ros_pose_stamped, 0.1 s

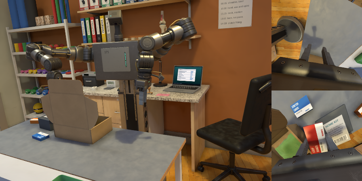R 478 -277 129, 10 -5 -99, -49 -87 0, 54. L 501 317 217, 0 -14 -99, 100 0 0, 36. Base. Camera 1526 699 546, -90 -36 -24, -36 93 -7
right_pose: {position: {x: 0.4785, y: -0.2765, z: 0.1290}, orientation: {x: 0.965, y: -0.255, z: 0.055, w: 0.013}}
right_gripper: {position: 0.0537}
left_pose: {position: {x: 0.5009, y: 0.3167, z: 0.2168}, orientation: {x: 0.705, y: 0.706, z: -0.049, w: 0.051}}
left_gripper: {position: 0.0364}
base: {forward: 0.0000, left: 0.0000, turn_left: 0.000}

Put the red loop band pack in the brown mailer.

right_pose: {position: {x: 0.4789, y: -0.2104, z: 0.1298}, orientation: {x: 0.986, y: -0.157, z: 0.050, w: 0.008}}
right_gripper: {position: 0.0506}
left_pose: {position: {x: 0.5014, y: 0.3172, z: 0.2164}, orientation: {x: 0.706, y: 0.705, z: -0.050, w: 0.051}}
base: {forward: 0.0001, left: 0.0000, turn_left: 0.000}
